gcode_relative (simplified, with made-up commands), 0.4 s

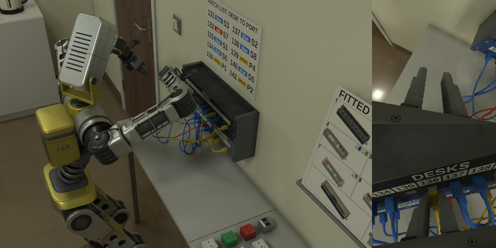R 530 13 288, 66 -3 -75, -5 -100 0, 14. L 405 329 307, 56 13 -82, 23 -97 0, 23. Base. Camera -208 -1341 1245, 37 73 -57, 89 -45 0

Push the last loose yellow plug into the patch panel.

T1 G91 G1 X7.5 Y-0.2 Z0.2 A0.0 B0.0 C0.0 S0.0
